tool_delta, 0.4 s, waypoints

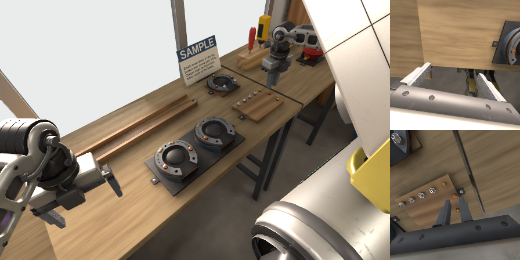R 289 510 744, 0 100 0, 87 0 49, 20. L -248 415 193, 0 100 0, 85 0 53, 110. Base. Camera 582, -4 72 70, 100 6 0

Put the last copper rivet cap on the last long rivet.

R499499537500500501500 L500500500 B500500500
